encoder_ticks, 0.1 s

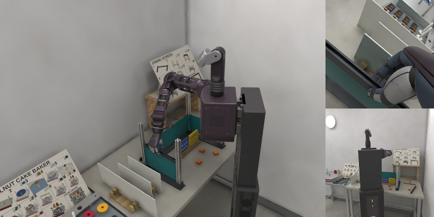R joints 87 42 -118 124 68 -38 25, 351 -39 185, -21 -7 -97, 40 90 -15, 8, tips 13 27 105, 18 48 105, 3 48 105, -10 46 102, -23 44 92. Torso joints 795. Base. Camera 50 1139 1157, 19 -85 -50, -98 -18 -7
3041,2531,711,3454,2817,1618,2338,8,13,27,105,18,48,105,3,48,105,-10,46,102,-23,44,92,795,0,0,2048

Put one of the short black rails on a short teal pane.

3021,2558,714,3456,2797,1662,2320,0,13,42,100,17,41,102,4,43,103,-11,44,101,-23,44,92,795,0,0,2048
